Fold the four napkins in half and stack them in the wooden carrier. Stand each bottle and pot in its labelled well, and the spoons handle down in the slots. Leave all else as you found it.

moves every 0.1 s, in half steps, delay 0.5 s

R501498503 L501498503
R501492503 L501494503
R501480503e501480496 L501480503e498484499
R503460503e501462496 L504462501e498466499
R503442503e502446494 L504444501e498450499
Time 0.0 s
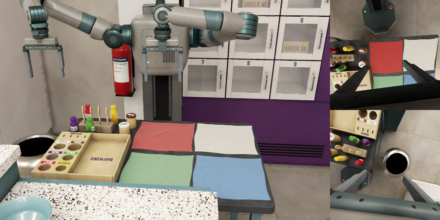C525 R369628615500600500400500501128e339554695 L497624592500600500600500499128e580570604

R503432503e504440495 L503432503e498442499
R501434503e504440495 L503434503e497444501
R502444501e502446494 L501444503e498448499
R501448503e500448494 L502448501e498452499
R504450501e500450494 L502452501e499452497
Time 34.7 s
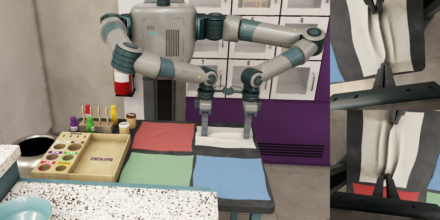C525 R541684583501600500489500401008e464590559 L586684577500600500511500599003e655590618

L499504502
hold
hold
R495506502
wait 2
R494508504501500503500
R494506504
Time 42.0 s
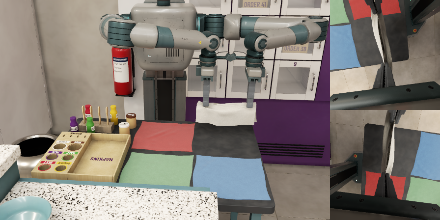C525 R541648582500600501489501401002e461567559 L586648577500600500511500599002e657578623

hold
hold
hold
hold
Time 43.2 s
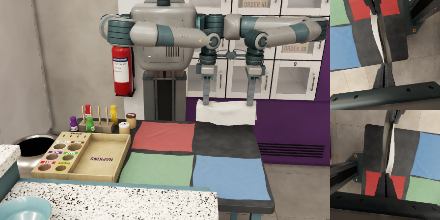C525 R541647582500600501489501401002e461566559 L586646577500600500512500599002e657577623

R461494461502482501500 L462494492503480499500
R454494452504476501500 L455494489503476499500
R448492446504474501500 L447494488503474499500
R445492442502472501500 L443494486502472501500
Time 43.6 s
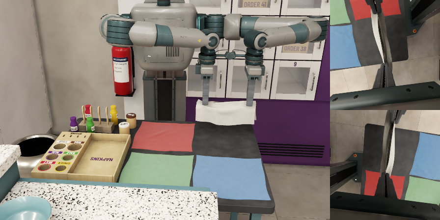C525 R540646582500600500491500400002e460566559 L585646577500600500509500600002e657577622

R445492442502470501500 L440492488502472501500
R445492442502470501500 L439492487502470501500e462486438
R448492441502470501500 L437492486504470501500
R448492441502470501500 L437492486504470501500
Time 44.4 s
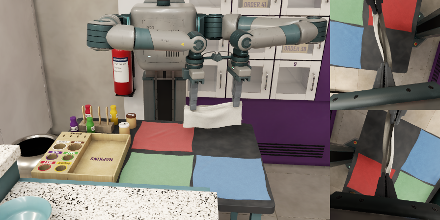C525 R526645565499600503519503402002e443568556 L569645573500600503481497598002e648575604

R448492446501470503500 L429494485503472503500
R447494447503472503500 L426494486503472503500e446490447
R447494447503472503500 L424494486503472503500
R447494449503472503500 L422494485503472503500
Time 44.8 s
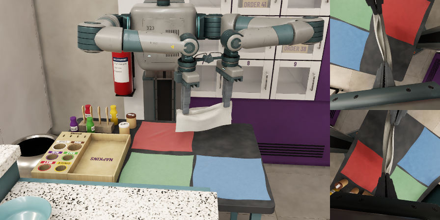C525 R517644554498600505536506407002e435570556 L559644570499600505464495593002e641573594

R446494451501472503500 L419494488503472503500
R445494455501472503500 L417494487503472503500
R444494457503472503500 L414494488503472503500
R441494460503472503500 L413496487503472503500e435496453
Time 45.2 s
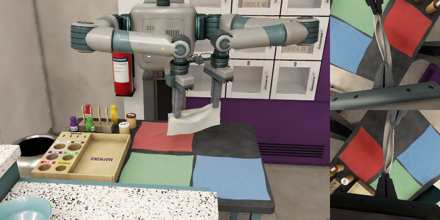C525 R509643545496600507551508414002e429569556 L547643567496600507449492586002e632571585

R440496462505472504500 L411496491503472503500e428492455
R440496462503474503500 L409496490503472503500
R438496465502474505500e477498504 L407496492502474505500
R438496467502474505500e477498504 L407496492502474505500
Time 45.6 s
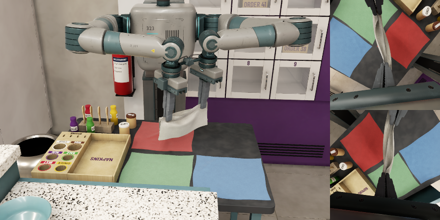C525 R500642536493599507564510424002e424570557 L534643564494599508436490576002e622570576

R435496468502474505500e477498504 L404498493504476506500
R434498470504474506500e479498505 L404498493504476506500
R434498472504476506500 L402500492503476508500
R433496474504476506500 L402498492502476507500
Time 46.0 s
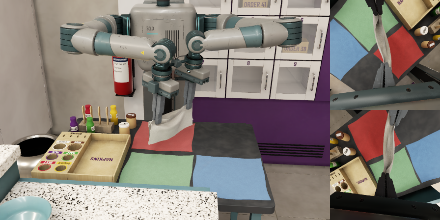C525 R490642530490599509575513435002e419571558 L519642562491599509424487564002e610569568

R434496476502476507500 L402498494502476507500
R433498478502476507500 L400498493502476507500
R433498478502476507500 L400500493502476507500
R433500478502476507500 L399500491502476507500
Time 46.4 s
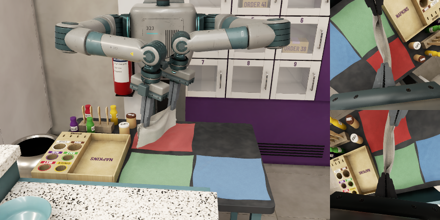C525 R479642524485599509583517448002e415570558 L503642561487599510416483552002e598569562

R431500480503476508500 L399500491502476507500
R430500481503478508500 L399500491501478509500
R427500484503480508500e473496509 L396500492501478509500
R424502486501480509500 L395502494501480509500
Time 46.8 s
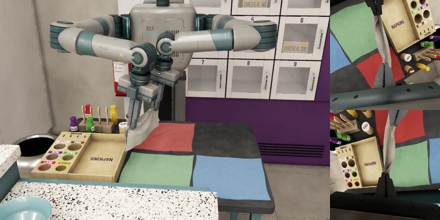C525 R468642520481598508589521460002e410570560 L487642559482598509411480540002e585569558

R423502489501482509500 L394504495503482510500e419510494
R420504490500482511500 L394506495502482511500e420514497
R417504492502484511500 L394508495499484513500
R414506495502486511500 L394508497499486513500
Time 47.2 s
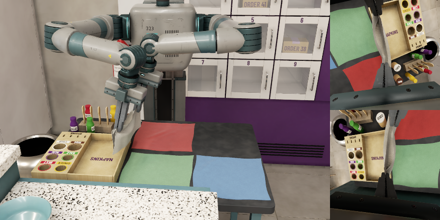C525 R457642516476597507593525473002e405570561 L469643557477597508407476527002e571571555

R411508498502488511500 L395508500499488513500
R409510501501492513500 L395508500501490513500
R411510504501494513500 L398512503501492513500
R414510505501496513500e462502520 L406512504501494513500
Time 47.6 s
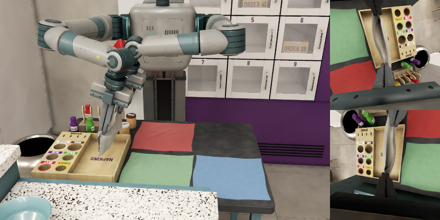C525 R443643514470595505594530483002e399569564 L451644556471596506406471517002e557572554

R423510504500496511500e467498517 L421510506499496513500
R436508505501498509500e475498514 L433508506498498510500
R453506505502498507500e480502512 L453506505499500508500
R468504505e490508505 L467504507500500506500
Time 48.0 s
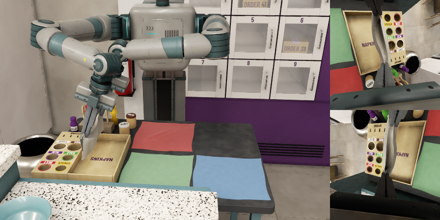C525 R428645513464593504592537489002e391570567 L433646556465593505407465510002e544576554

R483500504500500504500 L484502502
hold
L499498502
R501498503
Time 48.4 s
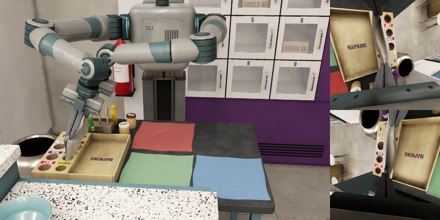C525 R415647513458591504590542491002e385569570 L420648556459591504409459508002e533580556

hold
R501498503
hold
hold
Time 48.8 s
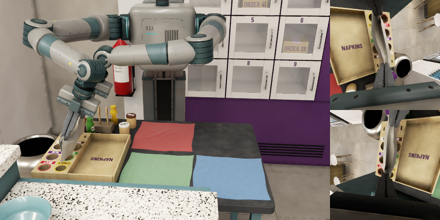C525 R412647514456590504589544491002e383570571 L416649557457590504410457508002e530581557

R506496502 L506498502
R507496503
L506498502
hold
L503498503
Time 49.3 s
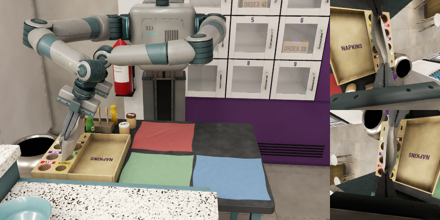C525 R412647514456590504589544491002e383570571 L416648557457590504410457508002e530581557

R501496503
hold
R502498501 L503498503
R504504500 L504498506499500502500
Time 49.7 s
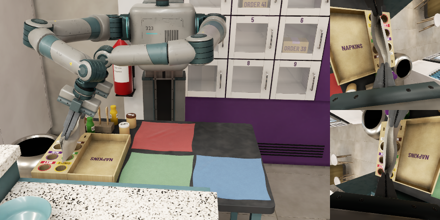C525 R412647514456590504589544491002e383570571 L417648556457590504410457508002e531581556

R508510501 L505500508
R513516501 L510508506499500504500
R517520500499500502500 L516516504500500504500
R520524499499500504500 L521524502500500504500
R524528499500498506500 L525530501500502504500
R526530499500498506500 L525530501500502506500
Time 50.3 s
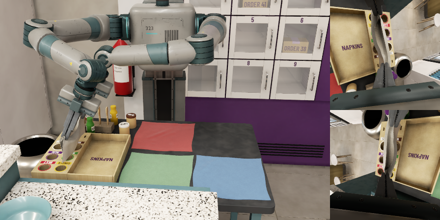C525 R412647514456590504589544491002e384570571 L417649557457590504410457508002e531581556

R525530501500500506500 L526530499502500507500
R526530499500500506500 L528530500502500507500
R528528500500500506500 L526530499502500507500
R528528500502500507500 L528530500502500507500
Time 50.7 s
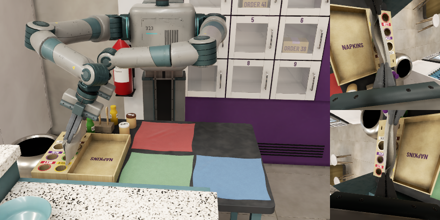C525 R414651513456589504589545491002e386572569 L419651557455589504411455508002e534583556

R528526500502500507500 L528528500501500509500
R526526499501500509500 L528526500499500508500
R528526500501500509500 L527524502501500509500
R528524500499500508500 L528524500501500509500
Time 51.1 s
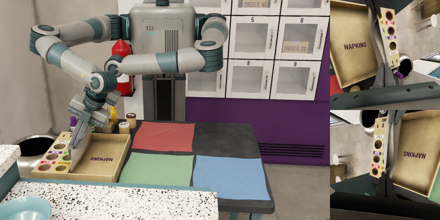C525 R418656513452588504587548491002e390575566 L423656557452588505413452508002e540588555

R528522500499500508500 L528522500501500509500
R530522501499498508500 L529524498501500509500
R530522501501498509500 L530522501501500509500
R530520499501500509500 L530522499501500509500
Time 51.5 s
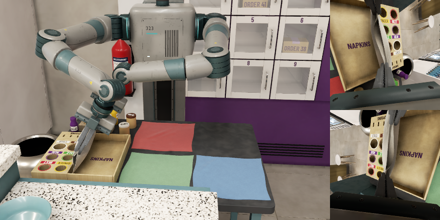C525 R423661512449586505585551492002e396579564 L427662556448585505415448508002e546593554

R530520499501500509500e553518486 L532522500501500509500
R532520500501500509500e557518486 L532520500499500508500
R532520500501500509500 L534520500502500507500
R534518500499500508500 L532520500502500507500
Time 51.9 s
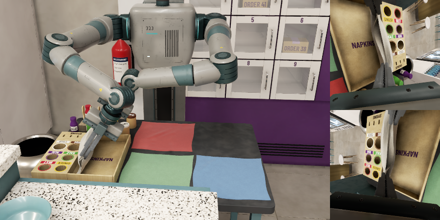C525 R427666512445583505583556492002e403582561 L431666556444583505418444508002e553598555

R532518500499500508500 L533520498502500507500e542520508
R532518500499500508500 L532520500499500508500
R535518499502500507500 L535518499499500508500
R535518499502500507500 L534518500500500506500
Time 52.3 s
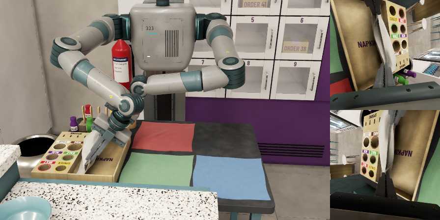C525 R432670512441580506580560493002e411585559 L436670556440580506421440508002e561604555

R535516499500498506500 L534516500502500507500
R530514499500498506500 L530514501
R523512501 L526512499500500504500
R518508503500500504500 L517508500500500504500
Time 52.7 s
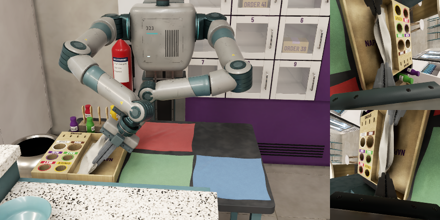C525 R437673511437577506577563492002e419588557 L442674555437577506423436507002e568607557

R510506502 L513506501
hold
hold
R501498503
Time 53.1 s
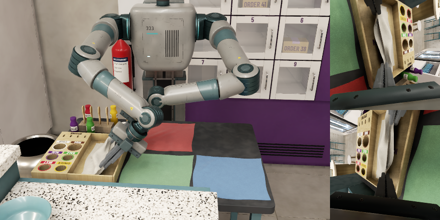C525 R443676510434575506574566493002e427592556 L447677555433574506426433507002e575611559

hold
hold
hold
hold
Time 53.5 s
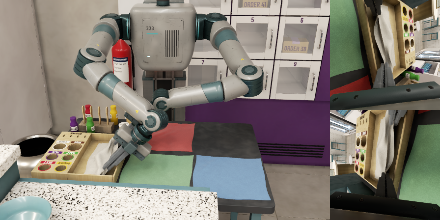C525 R446678510432573506573568493002e431594556 L450678554432573507427432507002e578612560

R497498501 L499500504
L497500503
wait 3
R496494505499500502510 L497492503500500500510
R491490507499502502520 L493488502498500499520
R489488506 L490484503
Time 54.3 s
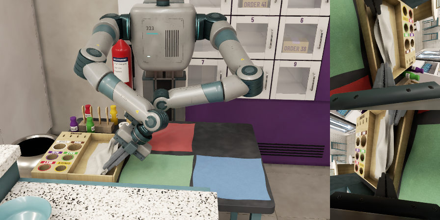C525 R446678510432573506573568493002e431594556 L450678554432573507427432507002e578612560

R489486506500500500507 L490484503500500500508
R494486504 L492484503
R497484503 L497484503
R504482501 L504482501
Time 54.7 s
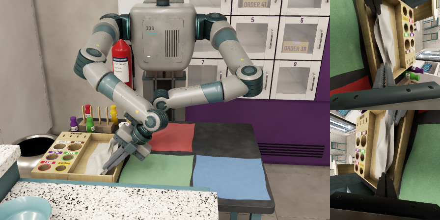C525 R445678510432573506573568493002e431594556 L449678554432573507427432507013e578612560

R512478502 L513480501
R525468501e524480499 L523468501498500499500
R534456500499500497500e532464495 L534458500499500497500
R539446498500500496500e531452497 L540446501498500495500
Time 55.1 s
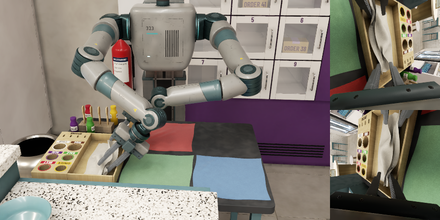C525 R444676511432573506573568493030e429592556 L448676554432573506427432507030e577611559

R539440498499500491500e520450497 L541442499499500491500
R537440499499500487500e507456498 L534440500499500487500e515466495
R530442499498500482500e491460501 L528442500500502483500e502428488
R523444501499502480500e480462501 L523444501499502480500e491422486
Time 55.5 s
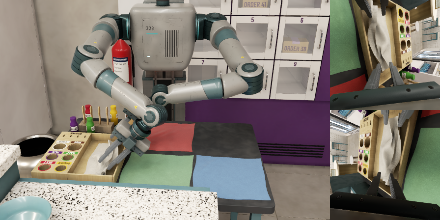C525 R445673511432573506573568493030e429590556 L449673554432573506427432507030e578609559

R521444502499500480500 L522444500497500480500e482416486
R519446501499500480500 L521448502497500480500e480430490
R521446502497500480500 L521446502497500480500
R521446502497500480500 L522446500499500480500
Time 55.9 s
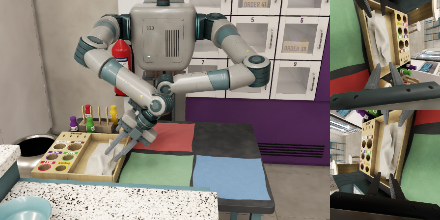C525 R452664510435576506576565493030e432582556 L456664553435576505424435507030e583602558

R519446501497500480500 L519446501499500480500
R520446499499500480500 L519448501499500480500
R517450500498502482500 L517452500499500480500
R514460501499500485500 L514460501498500484500
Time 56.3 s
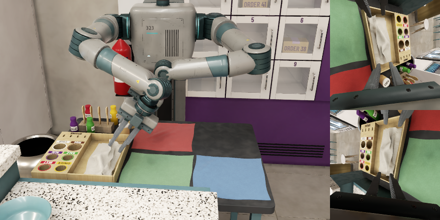C525 R456655510444583505582556492030e428574556 L460655553444583505418444508030e582589556

R512470502500500489500 L510470502498500489500
hold
L504492501
hold
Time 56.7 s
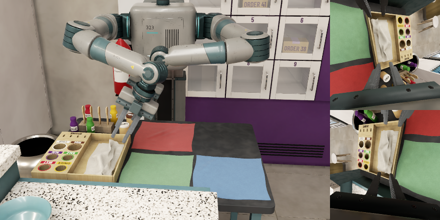C525 R459646509454589504588546491030e423569557 L463646553454589504412454509030e579578555

hold
hold
hold
R497502503499500497500 L497504503501500498500
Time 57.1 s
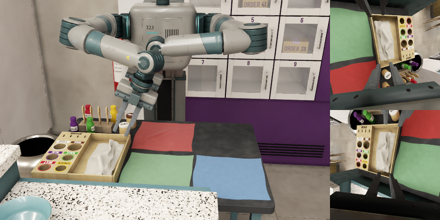C525 R461641509461592504592539491030e420566558 L465641553461592503408461509030e576571555

R492510503498500493500 L492512503500500494500
R484522502499500487500 L486524503501500487500
R478534502498500482500 L478534502498500482500
R470546501498500478500 L471546504498500478500
R465554501498500473500 L464554503498500473500
R463560503497500469500 L463560503496500471500
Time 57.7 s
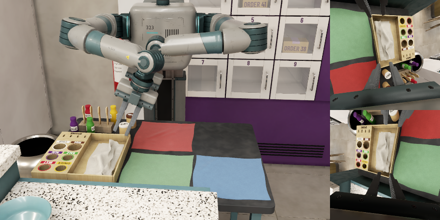C525 R461641509461592504592539491030e420566558 L466641553461592503408461509030e576571555

R463560503497500469500 L463562503497500469500
R464564503497500469500e418550528 L464562503497500469500
R467566502496500471500e424550530 L467566502496500471500
R471576504497500475500e438554527 L471576502497500475500e399530512
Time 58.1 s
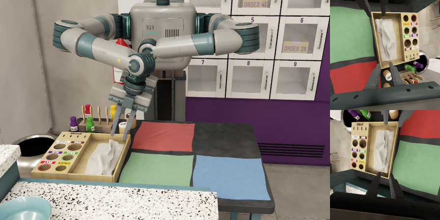C525 R458646509469595503595531491030e412570559 L462646553469595503405469509030e567571554

R477586504497500480500e455560521 L478586502496500481500
R486586503e478558513 L484586502
R493580502e496552505 L492580503498500495500
R497562501499500497500e504536500 L497562501
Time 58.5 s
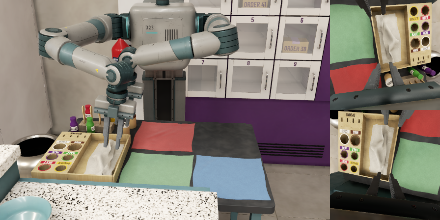C525 R452656509487599501599514491030e397577563 L456656553487599502401486509030e548572554

R499546502e507528498 L501544503
Re504518500 L501526503
R501510503
hold
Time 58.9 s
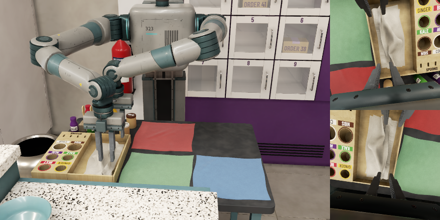C525 R447670510499600500600501491030e388586568 L451670553499600501400499510030e534578556

hold
hold
hold
hold
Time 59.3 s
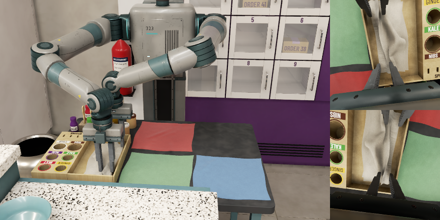C525 R447680510500600500600500491030e388591568 L451679553500600500400500510030e531584556

L504496501
R504496501
hold
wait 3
R501498503 L501500503
